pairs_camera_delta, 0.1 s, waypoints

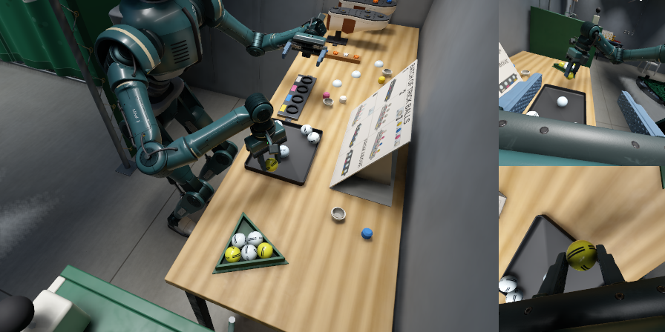R 65 -10 945, 19 67 72, -86 47 -21, 41. L 177 -368 1056, -38 74 -56, -93 -30 23, 110. Base. Camera 794, 0 -67 -75

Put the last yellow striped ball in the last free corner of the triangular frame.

R: position x=-20 y=+37 z=-33 rotation rx=+1.0 ry=+1.3 rz=+7.5 grip=-4 | L: position x=+0 y=+0 z=+0 | base forward=+0 left=-1 turn_left=+0.0
